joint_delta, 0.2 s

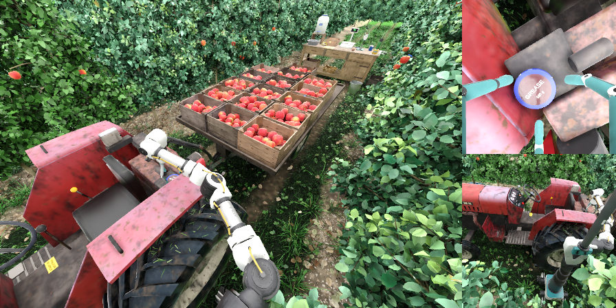R joints 90 30 -62 52 71 -109 78, 734 -355 1121, 2 0 -100, 52 -86 1, 98, tips 0 -55 200, 48 28 199, -48 28 200. Torso joints 404. Base. Head -52 44. Camera 41 -73 1933, 44 -56 -70, -79 -62 0

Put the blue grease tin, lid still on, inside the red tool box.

R495488493474500495488501t500500500i500500500m500500500 B500500500
